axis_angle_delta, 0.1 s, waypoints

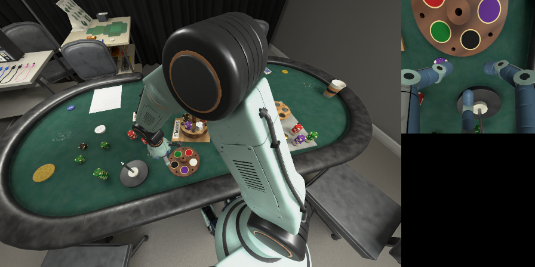R 365 220 868, 0 0 -100, -62 79 0, 50, tips 0 -33 147, 28 17 147, -29 16 147. Base. Camera 39 179 1477, 51 -25 -83, -44 -90 0

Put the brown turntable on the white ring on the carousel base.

position: -1.2 -6.0 -0.6; rotation: -0.05 0.03 1.00 11.5; gripper: 5.0; thumb: 0.0 -0.1 0.0; index: 0.0 0.0 0.0; middle: 0.0 0.0 0.0
base: 0.0 0.0 0.0
